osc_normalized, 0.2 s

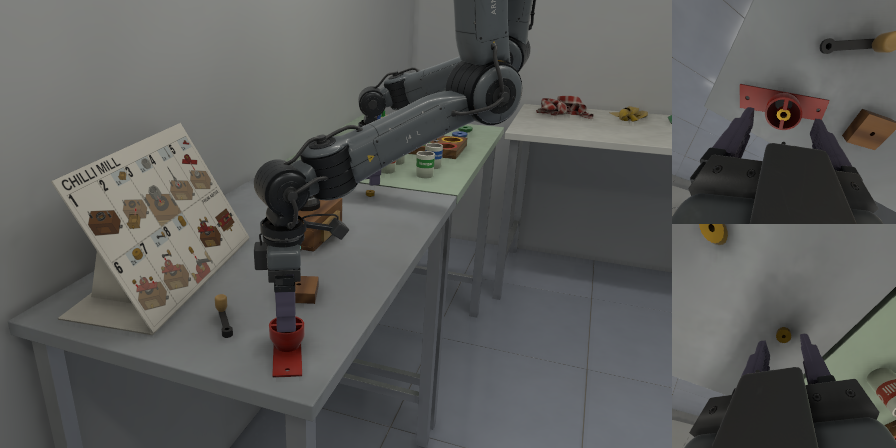R 380 -295 53, 0 0 -100, 73 -68 0, 46. L 231 446 73, 0 0 -100, 48 -88 0, 82. Base. Camera -202 1199 581, 38 -84 -38, -91 -42 0

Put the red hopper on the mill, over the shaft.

[0.000, 0.000, 0.000, 0.000, 0.000, 0.000, 0.03, -0.002, 0.000, -0.070, 0.000, 0.000, 0.000, -0.74, 0.000, 0.000, 0.000]
